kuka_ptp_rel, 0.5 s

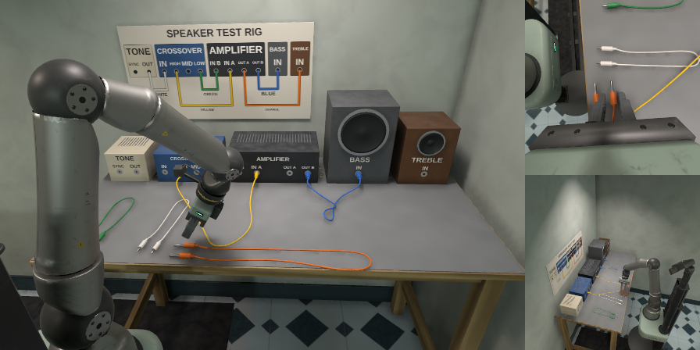R joints 27 9 -13 126 29 67 -142, 342 -126 861, 4 50 -86, 100 -8 0, 23. Torso joints 361. Base. Camera -379 -356 1431, 87 5 -49, 4 -100 -3

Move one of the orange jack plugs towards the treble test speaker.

PTP_REL {A1 0.16, A2 1.70, A3 0.19, A4 0.56, A5 0.39, A6 -1.58, A7 -2.07}
